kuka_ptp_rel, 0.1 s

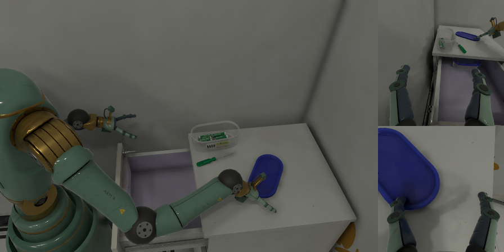R joints 16 47 13 78 30 -55 98, 440 -531 662, 56 -38 -74, -42 -89 14, 83, tips 0 -55 93, 0 55 93. L joints -2 -2 -36 132 5 -52 76, 348 -83 749, 71 -64 -31, -67 -74 0, 83, tips 0 50 96, 0 -49 97. Torso joints 199. Camera -87 -693 1481, 53 46 -71, 64 -77 -1

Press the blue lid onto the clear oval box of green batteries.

R: PTP_REL {A1 -1.48, A2 0.34, A3 0.35, A4 2.30, A5 1.38, A6 -2.05, A7 -0.39}
